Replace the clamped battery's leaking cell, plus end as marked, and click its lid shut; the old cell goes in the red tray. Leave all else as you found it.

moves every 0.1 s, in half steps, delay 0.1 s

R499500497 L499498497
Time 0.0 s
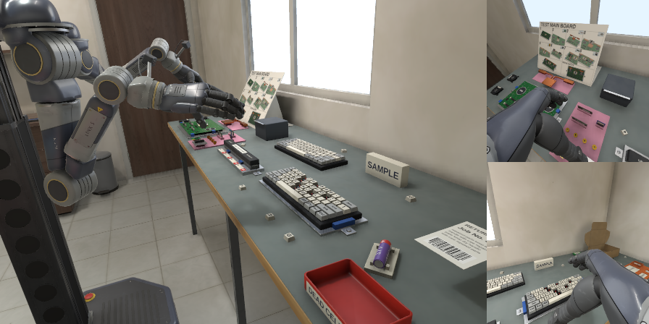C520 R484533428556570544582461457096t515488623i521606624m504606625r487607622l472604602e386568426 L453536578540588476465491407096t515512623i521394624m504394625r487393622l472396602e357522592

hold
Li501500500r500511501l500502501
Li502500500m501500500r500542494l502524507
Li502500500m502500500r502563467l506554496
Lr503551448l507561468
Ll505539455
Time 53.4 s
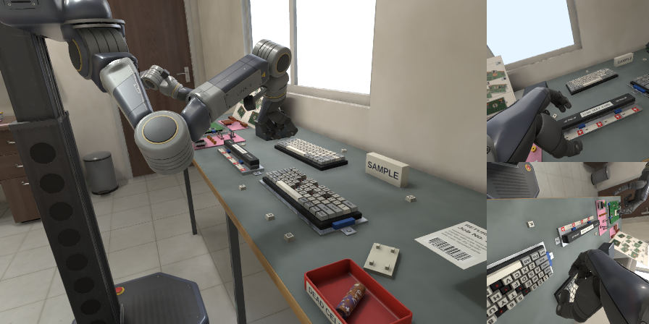C520 R525556450555583511441530575016t517525606i517569608m507544575r490540566l479539559e462535383 L462552528532588466408520466062t515492624i523415626m506415625r490460566l479460559e368527593

hold
hold
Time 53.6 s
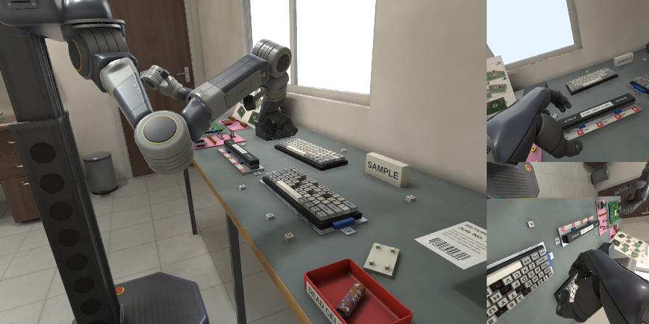C520 R525556450555583511441530575016t517525606i517569608m507544575r490540566l479539559e462535383 L462552528532588466408520466062t515492624i523415626m506415625r490460566l479460559e368527593

done
